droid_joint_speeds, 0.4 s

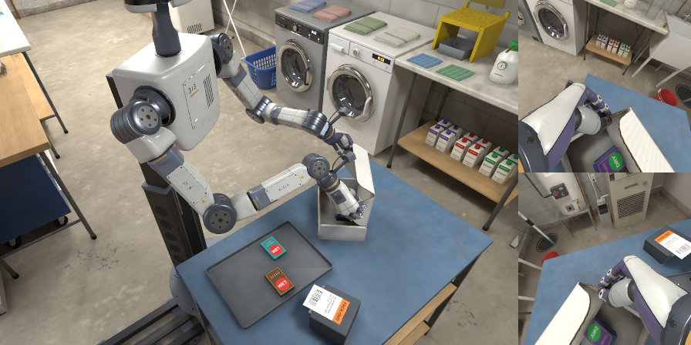R joints 32 2 -42 84 -8 -75 121, 648 14 998, 46 56 -68, 52 -80 -30, 0, tips 14 39 124, 19 51 125, 4 55 125, -13 57 121, -29 48 109. L joints 15 24 -26 108 -9 -88 135, 581 255 999, 69 -24 -68, -4 -95 30, 0, tips 15 -38 124, 20 -51 123, 4 -54 125, -13 -55 121, -28 -50 109. Torso joints 862. Base. Camera 651 -788 1860, -30 67 -68, 93 36 -5

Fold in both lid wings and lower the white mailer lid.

[-0.16, -0.04, -0.18, 0.08, -0.38, -0.07, 0.78, 1.00, 0.001, 0.003, 0.001, 0.002, 0.004, 0.001, 0.000, 0.000, 0.000, 0.000, 0.000, 0.000, 0.000, 0.000, 0.000, -0.14, -0.25, -0.09, -0.02, -0.51, -0.06, 0.59, 1.00, 0.000, 0.000, 0.000, 0.000, -0.003, 0.001, 0.000, 0.000, 0.000, 0.000, 0.000, 0.000, 0.000, 0.000, 0.000, 0.000, 0.000, 0.000, 0.000]
